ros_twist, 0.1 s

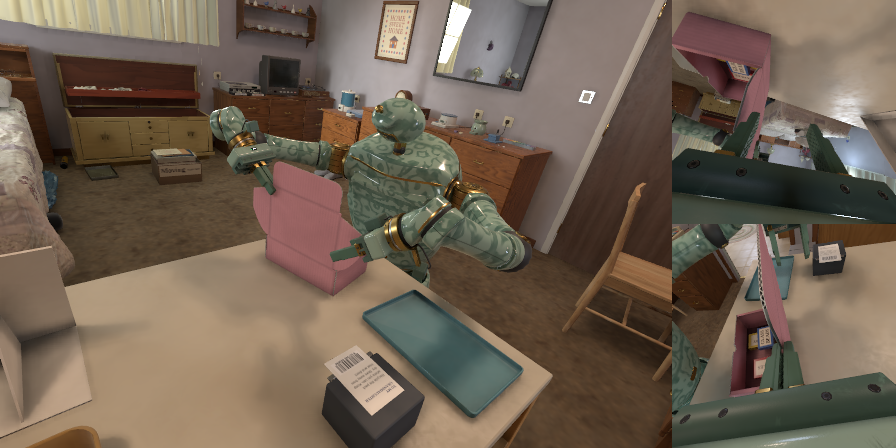R 621 -122 215, -1 80 -60, 100 1 0, 2. L 671 149 182, 0 -79 -62, 100 1 -1, 62. Base. Camera 1215 465 550, -75 -49 -45, -59 80 13

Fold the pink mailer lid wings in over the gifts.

right_twist: {linear: {x: 0.000, y: 0.000, z: 0.000}, angular: {x: 0.00, y: 0.00, z: 0.00}}
right_gripper: {position: 0.000}
left_twist: {linear: {x: -0.103, y: -0.006, z: -0.041}, angular: {x: 0.00, y: 0.00, z: 0.00}}
left_gripper: {position: 0.062}
cmd_vel: {linear: {x: 0.000, y: 0.000}, angular: {z: 0.00}}
